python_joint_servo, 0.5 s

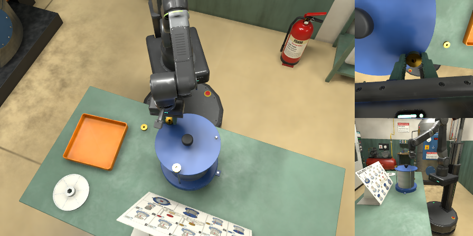R joints 5 21 98 0 61 -166, 449 -101 245, 0 0 -100, -34 -94 0, 29. Torso joints 466. Base. Camera 917 -111 1170, -45 4 -89, 20 98 -6
arm.servo_j([0.093, 0.360, 1.715, 0.001, 1.067, -2.891])
arm.gripper.move(0.029)
torso.move(0.466)
base.move(0.000, 0.000, 0.000)

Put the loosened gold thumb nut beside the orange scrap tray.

arm.servo_j([0.094, 0.360, 1.714, 0.001, 1.068, -2.871])
arm.gripper.move(0.041)
